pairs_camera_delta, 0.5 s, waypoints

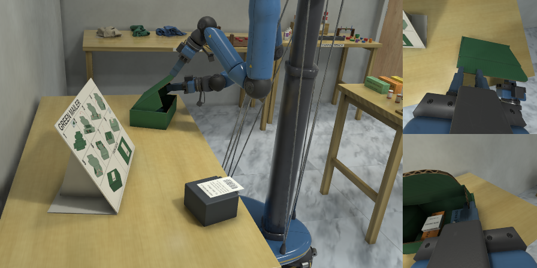R -146 -214 1814, -98 8 18, 13 -38 91, 2. L -108 -252 1593, -58 71 39, 12 -40 91, 30. Base. Camera 671, 6 -91 -41

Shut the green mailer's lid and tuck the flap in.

R: position x=+0 y=+1 z=+1 grip=-2 | L: position x=-2 y=+22 z=+25 rotation rx=+0.0 ry=-0.3 rz=-0.2 | base forward=+0 left=+0 turn_left=+0.0
